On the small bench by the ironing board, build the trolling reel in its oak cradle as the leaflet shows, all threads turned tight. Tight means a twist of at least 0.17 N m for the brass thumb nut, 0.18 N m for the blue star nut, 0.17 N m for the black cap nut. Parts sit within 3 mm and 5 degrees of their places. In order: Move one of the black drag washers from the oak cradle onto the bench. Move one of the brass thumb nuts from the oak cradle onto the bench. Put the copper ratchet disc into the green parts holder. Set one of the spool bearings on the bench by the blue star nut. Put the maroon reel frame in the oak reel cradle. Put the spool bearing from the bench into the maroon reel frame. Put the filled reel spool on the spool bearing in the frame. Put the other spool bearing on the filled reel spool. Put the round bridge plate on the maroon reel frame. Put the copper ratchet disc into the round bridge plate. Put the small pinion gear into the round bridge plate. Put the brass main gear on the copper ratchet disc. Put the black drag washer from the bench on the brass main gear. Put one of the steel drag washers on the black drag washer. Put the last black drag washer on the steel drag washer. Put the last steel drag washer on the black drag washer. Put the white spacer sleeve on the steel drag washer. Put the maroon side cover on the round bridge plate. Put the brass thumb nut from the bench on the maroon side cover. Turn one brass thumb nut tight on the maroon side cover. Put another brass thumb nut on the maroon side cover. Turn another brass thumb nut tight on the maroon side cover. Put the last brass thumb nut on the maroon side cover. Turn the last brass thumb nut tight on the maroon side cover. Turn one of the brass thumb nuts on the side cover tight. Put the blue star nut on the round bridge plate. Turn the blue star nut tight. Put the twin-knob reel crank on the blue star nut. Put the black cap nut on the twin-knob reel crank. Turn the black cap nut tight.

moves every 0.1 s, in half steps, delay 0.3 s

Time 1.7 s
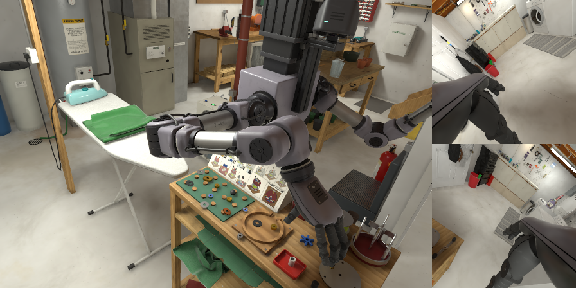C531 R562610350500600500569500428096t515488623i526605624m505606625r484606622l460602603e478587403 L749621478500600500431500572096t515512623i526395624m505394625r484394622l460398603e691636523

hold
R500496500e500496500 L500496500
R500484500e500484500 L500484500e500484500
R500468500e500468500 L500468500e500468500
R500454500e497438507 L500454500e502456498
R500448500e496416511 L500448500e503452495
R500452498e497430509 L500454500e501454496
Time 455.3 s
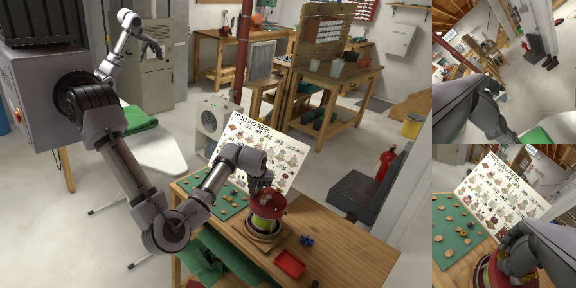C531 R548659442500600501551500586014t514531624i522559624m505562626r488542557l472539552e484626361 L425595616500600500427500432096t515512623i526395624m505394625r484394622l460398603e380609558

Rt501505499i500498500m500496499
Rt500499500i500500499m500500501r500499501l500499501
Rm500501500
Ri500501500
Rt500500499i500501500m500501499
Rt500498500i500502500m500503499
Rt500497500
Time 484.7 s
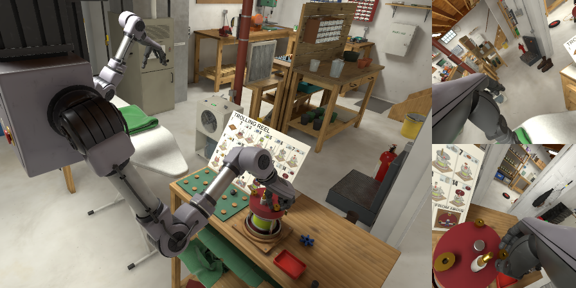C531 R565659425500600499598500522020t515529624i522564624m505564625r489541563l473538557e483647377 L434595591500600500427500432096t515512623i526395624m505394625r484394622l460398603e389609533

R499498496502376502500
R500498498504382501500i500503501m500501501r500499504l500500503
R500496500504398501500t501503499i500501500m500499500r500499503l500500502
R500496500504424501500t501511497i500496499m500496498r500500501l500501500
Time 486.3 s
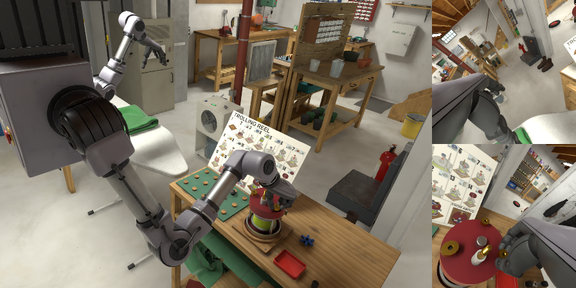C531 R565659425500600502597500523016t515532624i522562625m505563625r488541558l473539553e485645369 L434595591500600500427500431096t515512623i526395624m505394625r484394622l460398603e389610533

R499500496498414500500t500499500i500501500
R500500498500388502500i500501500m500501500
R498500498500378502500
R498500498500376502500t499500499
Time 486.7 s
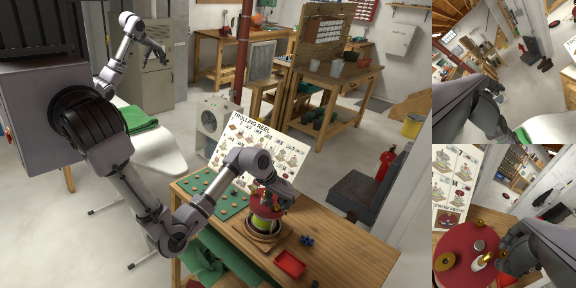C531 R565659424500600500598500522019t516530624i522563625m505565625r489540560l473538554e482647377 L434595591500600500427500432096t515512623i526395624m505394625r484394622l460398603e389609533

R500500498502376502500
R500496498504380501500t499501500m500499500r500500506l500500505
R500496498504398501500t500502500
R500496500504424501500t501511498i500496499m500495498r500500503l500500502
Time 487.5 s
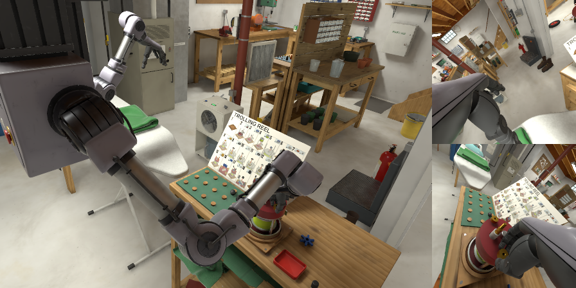C531 R565659424500600500486500599017t516531624i522563624m505564624r489540565l473538558e504627357 L434595591500600500427500432096t515512623i526395624m505394625r484394622l460398603e389609533

R501500504502620500500t501513496m500493498l500500498
R503500504502622500500t501512496i500495499r500501497l500500498
R502500502500622498500t501511497i500496500m500495499r500501497l500501498
R502500502498620498500t500508498i500497500m500496499r500500498
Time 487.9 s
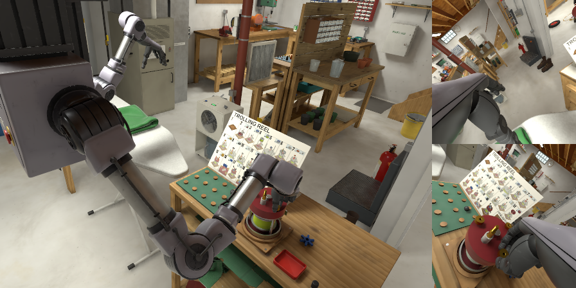C531 R565659424499600499547501588015t515533624i522561624m505563624r489540560l473538555e498631351 L434595591500600500427500432096t515512623i526395624m505394625r484394622l460398603e389609533

R502500502498602500500t500503499i500499499m500499499r500499501l500500501
R502500500498574500500t500501500i500500499m500500499
R500500500496516501500t501500500i500501500m500501500
R500502500496458501500t500500499i500501500m500501500r500500501
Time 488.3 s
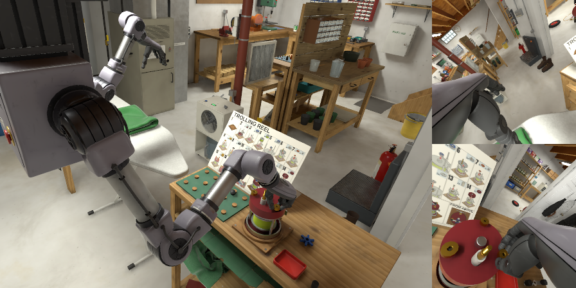C531 R565658425500600501597500523016t515532624i522562625m505563625r488541557l473539553e484645370 L434595591500600500427500431096t515512623i526395624m505394625r484394622l460398603e389610533

R499502496498414500500t500499500i500501500m500501500
R498500498500392500500
R498500498500380500500i500501500
R498500498500378502500
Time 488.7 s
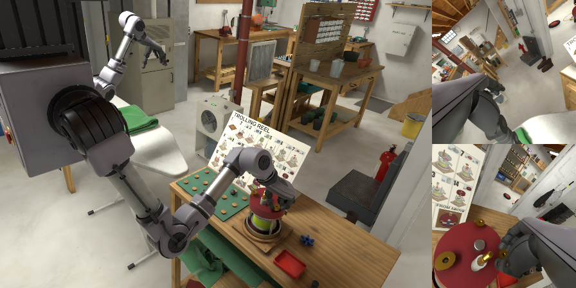C531 R565659424500600500597500523019t516530624i522563625m505565625r489540559l473538555e483647377 L434595591500600500427500432096t515512623i526395624m505394625r484394622l460398603e389609533

R499500496503380504500
R500496498503380504500t500501500i500501501m500500501r500500506l500499505
R500496500504398501500i500502501m500501501
R500496502504422501500t500506499i500499500m500498500r500500504l500500503
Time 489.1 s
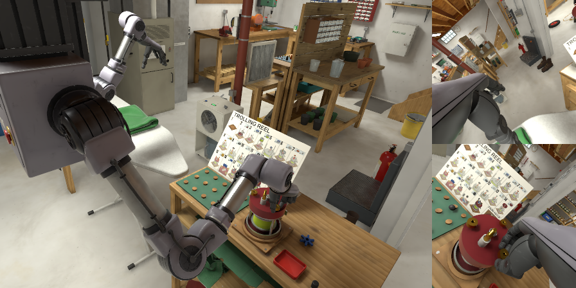C531 R565659424500600498547501588020t515529624i522564625m505565625r489540560l473538555e494636354 L434595591500600500427500432096t515512623i526395624m505394625r484394622l460398603e389609533

R500498500502482502500t501513497i500494499m500494498r500501498l500501498
R500500502500540502500t501516495i499492498m500493497r500500497l500500497
R498502502500584502500i500495499r500500497l500500497
R499500504500608500500t500507498i500498499m500497499r500500497l500500498
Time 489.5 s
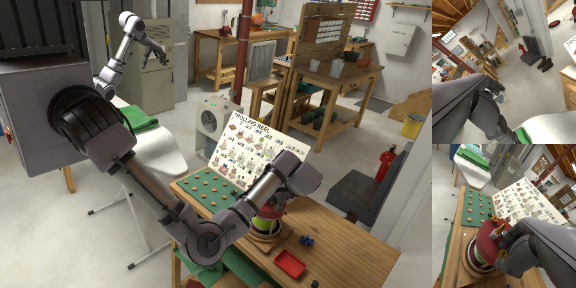C531 R565659424500600500487500599019t516530624i522565625m505565625r489540565l473537559e504628357 L434595591500600500427500432096t515512623i526395624m505394625r484394622l460398603e389609533

R499500504502618498500l500500498
R501500504502622498500r500500497l500500498
R502500502500620500500r500501497l500501498
R502500502500618500500t501506499r500500498l500500499
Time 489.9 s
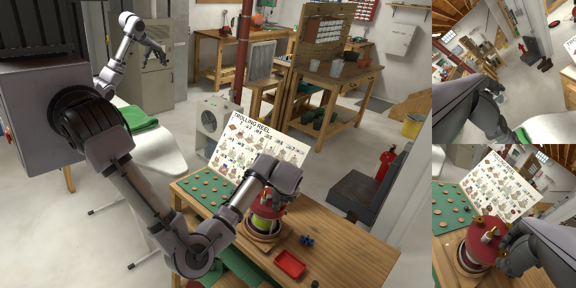C531 R565659424499600499548501588016t515532624i522562625m505564624r489540561l473538555e498631351 L434595591500600500427500432096t515512623i526395624m505394625r484394622l460398603e389609533

R502500502498604500500t500502500i500499500m500499500r500500501
R500500502496582501500t500500499i500501500m500501500l500499501
R500500500496546501500t500499500r500500502
Ri500501500m500501500l500500501
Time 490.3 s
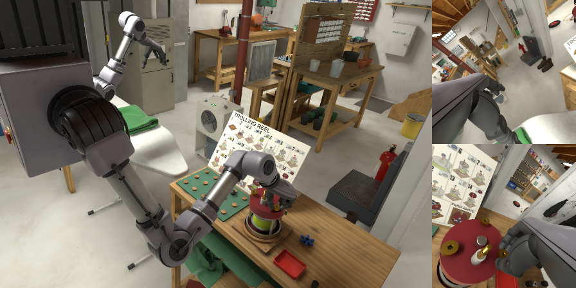C531 R565659424500600502597500523017t515532624i522563625m505564625r488541558l473538553e485645369 L434595591500600500427500432096t515512623i526395624m505394625r484394622l460398603e389610533

Rt500499500i500501500m500501500
R500502500498500500500t500499500i500501500
hold
Rm500499500
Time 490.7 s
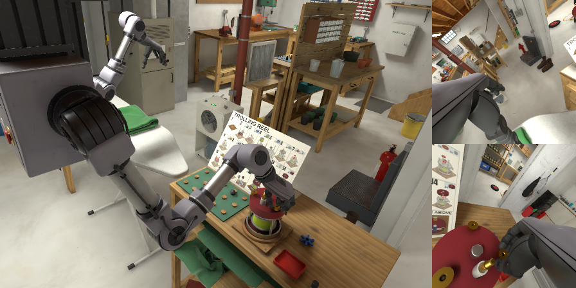C531 R565658424500600501600500495020t515530624i522564625m505565625r489541560l473537554e481647383 L434595591500600500427500432096t515512623i526395624m505394625r484394622l460398603e389609533

R500500500500494500500t500498500m500499500r500499503l500500502
R498500500500470500500i500501500m500501500r500499504l500500503
R498500500500442500500m500501500r500500505l500500504
R500500498500412500500r500500503
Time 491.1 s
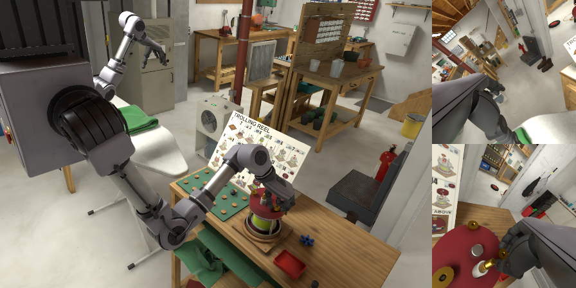C531 R565659424500600500600500495021t515529624i522565625m505566625r489541560l473538555e481647383 L434595591500600500427500432096t515512623i526395624m505394625r484394622l460398603e389609533

R500500498500390500500
R498500498500380502500i500501500r500500501l500500501
R498498498502376502500
R500498498502378502500
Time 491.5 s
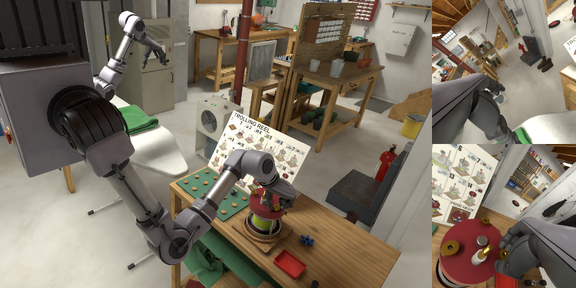C531 R565659424500600499591500541023t515527624i522566625m505566625r489540565l473538559e484645371 L434595591500600500427500432096t515512623i526395624m505394625r484394622l460398603e389609533

R500496498504384501500t500501500m500499500
R500496500504400501500t500503500i500497500m500497500
R500496500504424501500
R500498500502480502500
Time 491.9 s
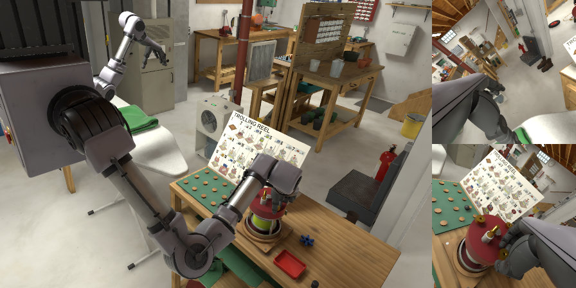C531 R565659424501600498527502596024t515528624i522567625m505566625r489540566l473538559e497632352 L434595591500600500427500432096t515512623i526395624m505394625r484394622l460398603e389609533

R500500500500542502500t500504499i500501500
R500502500498586502500t501511497i500498499m500496498r500500497l500500498
R500502502500610500500t501515495i500495498m500493497
R499500504502620498500t502513496r500500497l500500497
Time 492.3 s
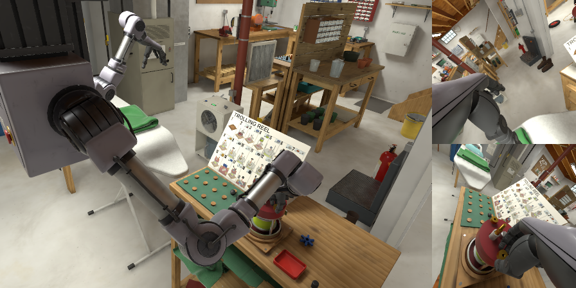C531 R565659424500600500493500600020t515529624i522564625m505564625r489540566l473538559e504627357 L434595591500600500427500432096t515512623i526395624m505394625r484394622l460398603e389609533

R499500504502620498500t502513496i500495499m500493497r500500497
R501498504500622500500m500492497l500500498
R501498504500620500500t501510497i500496499m500494498
R501498504498604498500t500503499i500499499m500498499r500500501l500501500
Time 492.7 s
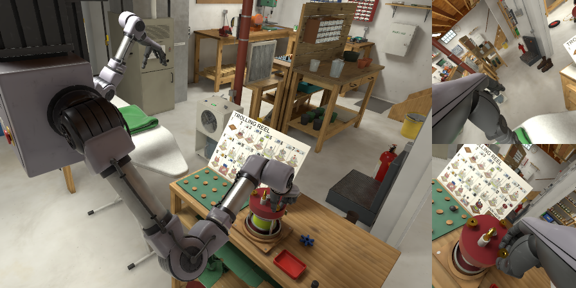C531 R565659424500600500564500576016t515533623i522563624m505563625r489540563l473538557e494635352 L434595591500600500427500432096t515512623i526395624m505394625r484394622l460398603e389609533

R500498502498578498500t499500500i500501500m500501500r500500502l500500501
R500498502498516498500t500499500m500501500
R500500500498460498500i500501500
R500500498498414500500
